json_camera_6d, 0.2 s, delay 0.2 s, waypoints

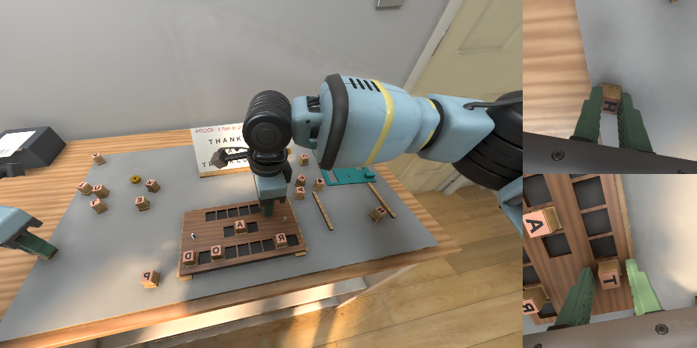R 9 66 431, -1 68 73, -20 -72 67, 34. L -428 144 366, 0 69 72, 99 11 -11, 17. Base. Head 0 47. Camera 1223, 0 -68 -73
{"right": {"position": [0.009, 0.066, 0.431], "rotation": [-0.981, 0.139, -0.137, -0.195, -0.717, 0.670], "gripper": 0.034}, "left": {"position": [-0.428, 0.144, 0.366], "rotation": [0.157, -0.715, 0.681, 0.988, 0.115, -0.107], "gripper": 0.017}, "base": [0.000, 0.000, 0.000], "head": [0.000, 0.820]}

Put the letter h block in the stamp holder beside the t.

{"right": {"position": [0.009, 0.058, 0.423], "rotation": [-0.983, 0.129, -0.130, -0.183, -0.717, 0.672], "gripper": 0.034}, "left": {"position": [-0.428, 0.136, 0.357], "rotation": [0.165, -0.714, 0.680, 0.986, 0.120, -0.113], "gripper": 0.000}, "base": [0.000, 0.000, 0.000], "head": [-0.002, 0.820]}
